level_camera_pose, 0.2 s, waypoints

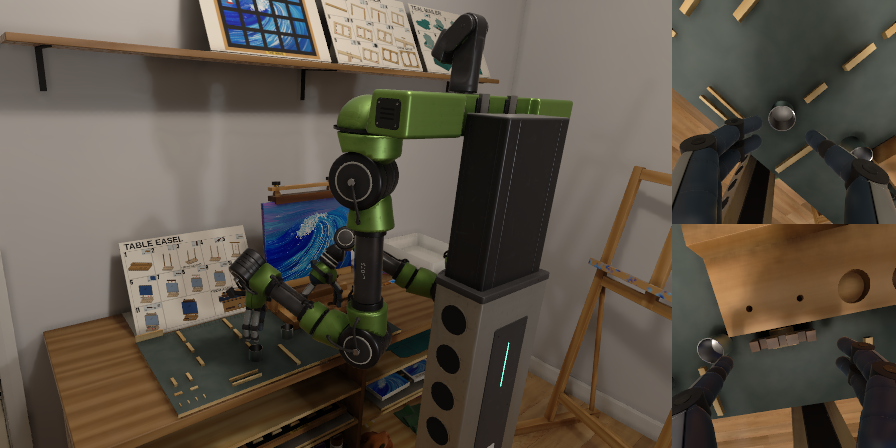R -12 676 1307, -5 100 7, 85 1 52, 113, tips 0 -65 146, 12 65 146, -12 65 146. L -184 675 1130, 0 100 0, 17 0 99, 46, tips 0 32 146, 12 -31 147, -12 -31 147. Base. Camera 773, 2 29 96, 100 -6 0
R497669577495600507585501552113t500500500i500500500m500500500 L454669532500600500517500599046t500500500i500500500m500500500 B500500500

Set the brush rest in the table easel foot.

R497672577495600507585501552113 L454669532500600500517500599047t500499500i500499500m500499500
